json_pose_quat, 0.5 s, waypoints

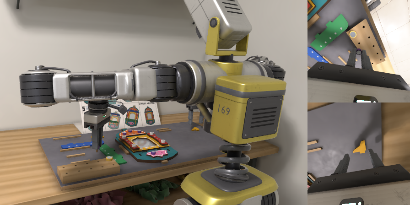R 504 -297 62, 0 0 -100, 0 -100 0, 58. L 297 302 105, -1 1 -100, -70 71 1, 16. Base. Camera -610 630 509, 83 -50 -25, -50 -86 7
{"right": {"position": [0.504, -0.297, 0.062], "rotation": [0.001, -1.000, -0.002, 0.000], "gripper": 0.058}, "left": {"position": [0.297, 0.302, 0.105], "rotation": [0.001, 0.381, -0.925, -0.006], "gripper": 0.016}, "base": [0.000, 0.000, 0.000]}

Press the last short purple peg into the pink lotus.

{"left": {"position": [0.295, 0.095, 0.105], "rotation": [0.000, 0.382, -0.924, -0.004], "gripper": 0.000}}
